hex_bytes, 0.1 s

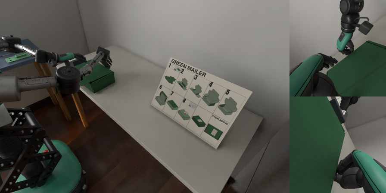R -261 609 1012, 31 90 31, -65 -3 76, 0, tips 15 44 124, 22 52 126, 5 50 125, -12 50 122, -28 53 109. L -436 554 920, 31 91 29, -65 42 -63, 96, tips 16 7 124, 21 -106 124, 4 -106 125, -13 -107 121, -27 -102 104. Base. Camera 1477, 1 66 75, 100 -1 0

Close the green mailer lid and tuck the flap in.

7FD8007FA800800800FF48008008008008008008008008008008008008008008008038057FD800800800000800800800800800800800800800800800800800800800800800800
